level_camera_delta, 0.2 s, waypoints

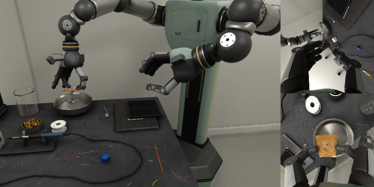R -258 337 742, -1 98 -21, -84 11 53, 41, tips 0 -31 129, 23 92 138, 0 27 131, -23 87 141. L 30 222 566, -77 50 41, 13 74 -66, 30, tips 0 24 145, 23 -23 146, 0 -23 146, -23 -23 147. Camera 433, 0 43 90, 100 0 0

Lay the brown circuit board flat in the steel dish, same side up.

R484516506505474516486t500503499i500500499m500495498r500501499 L500500500500500500501t500501500i500500500m500500500r500500500
